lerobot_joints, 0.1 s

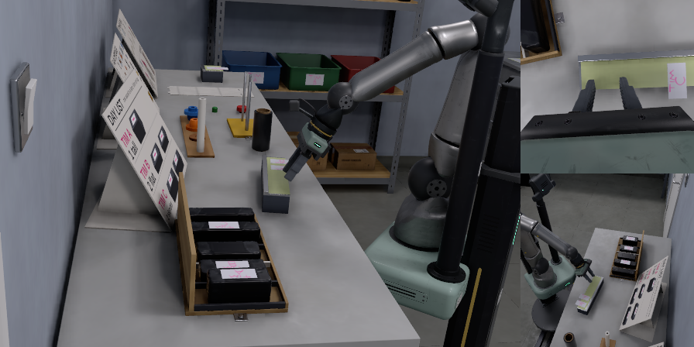R joints -30 -15 5 140 1 25 1, 338 209 889, 41 28 -87, 54 -84 -1, 38. Torso joints 332. Base. Camera -316 1559 1472, 44 -82 -37, -86 -50 8
{"j1.pos": -30.1, "j2.pos": -15.3, "j3.pos": 4.7, "j4.pos": 140.3, "j5.pos": 1.3, "j6.pos": 25.1, "j7.pos": 1.0, "grip.pos": 34, "t1.pos": 331.8, "forward.pos": 0.0, "left.pos": 0.0, "turn_left.pos": 0.0}

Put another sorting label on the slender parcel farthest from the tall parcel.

{"j1.pos": -30.8, "j2.pos": -17.2, "j3.pos": -5.1, "j4.pos": 141.9, "j5.pos": 3.9, "j6.pos": 25.2, "j7.pos": -9.7, "grip.pos": 34, "t1.pos": 331.8, "forward.pos": 0.0, "left.pos": 0.0, "turn_left.pos": 0.0}
